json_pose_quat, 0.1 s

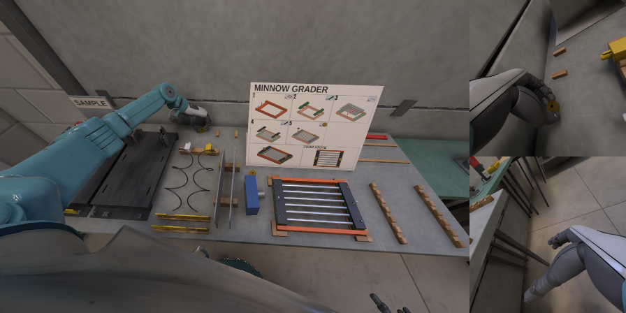R 212 -399 783, 84 22 -49, 0 -91 -42, 96, tips 15 -12 123, 21 106 124, 4 106 125. L 611 346 868, 0 1 -100, -72 70 1, 22, tips 15 -26 125, 24 -63 126, 7 -63 126. Base. Head 18 52. Camera 135 24 1369, 58 19 -79, 32 -95 0
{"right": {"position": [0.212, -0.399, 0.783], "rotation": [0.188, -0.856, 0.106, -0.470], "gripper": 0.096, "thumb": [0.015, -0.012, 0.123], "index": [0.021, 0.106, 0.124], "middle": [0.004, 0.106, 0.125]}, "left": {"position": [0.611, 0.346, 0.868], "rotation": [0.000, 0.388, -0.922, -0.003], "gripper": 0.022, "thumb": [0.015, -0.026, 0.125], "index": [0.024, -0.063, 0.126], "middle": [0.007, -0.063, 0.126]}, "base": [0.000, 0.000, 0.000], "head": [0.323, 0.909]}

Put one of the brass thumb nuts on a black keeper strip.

{"left": {"position": [0.611, 0.346, 0.869], "gripper": 0.004, "thumb": [0.016, -0.037, 0.122], "index": [0.023, -0.057, 0.124], "middle": [0.006, -0.060, 0.124]}, "head": [0.321, 0.909]}
